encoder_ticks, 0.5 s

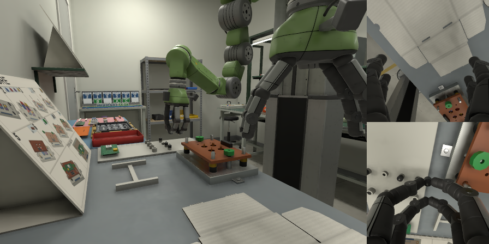R joints -20 -13 29 100 122 145 41, 415 -79 86, 8 1 -100, -20 98 0, 8, tips 19 -12 146, 18 12 146, -18 6 146, -18 -4 146. L joints 32 -24 78 62 114 155 -132, 404 398 174, 0 0 -100, 83 -56 0, 126, tips 18 74 147, 18 -74 147, -18 -74 147, -18 74 147. Torso joints 765. Base. Camera 661 585 228, -38 -91 -16, -92 39 -1
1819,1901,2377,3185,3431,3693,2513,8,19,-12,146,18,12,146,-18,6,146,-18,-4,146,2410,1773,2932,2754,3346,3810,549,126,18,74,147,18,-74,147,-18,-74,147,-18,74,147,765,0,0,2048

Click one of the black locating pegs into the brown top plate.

1596,1962,2396,3143,3315,3811,2732,0,19,4,138,18,-11,134,-18,-16,133,-18,19,133,2411,1773,2932,2754,3347,3810,549,126,18,74,147,18,-74,147,-18,-74,147,-18,74,147,765,0,0,2048
